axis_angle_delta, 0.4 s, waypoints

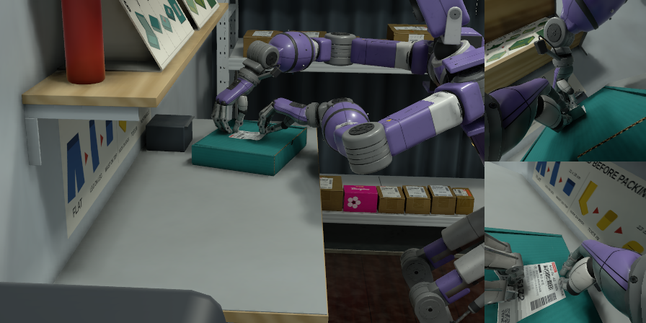R 676 -55 68, -3 5 -100, 87 50 0, 4, tips 16 39 122, 21 58 124, 4 59 123, -13 64 121. L 583 -23 81, 66 -22 -72, -68 23 -69, 0, tips 15 -41 124, 22 -51 125, 3 -52 125, -12 -45 121. Base. Camera 514 1906 655, 6 -94 -33, -100 -7 1

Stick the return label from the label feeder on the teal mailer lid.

right position: 0.6 -0.3 -0.5; rotation: -0.77 0.57 -0.28 0.3; gripper: 2.9; thumb: -0.3 -1.6 0.4; index: 0.0 0.9 0.2; middle: -0.1 1.0 0.4; ring: 0.0 0.1 0.0
left position: 0.1 0.1 -0.2; rotation: 0.13 0.86 0.49 0.2; thumb: 0.0 -1.4 -0.5; index: -0.2 1.2 -0.5; middle: 0.1 0.5 -0.2; ring: 0.0 0.2 -0.1
base: 0.0 0.0 0.0
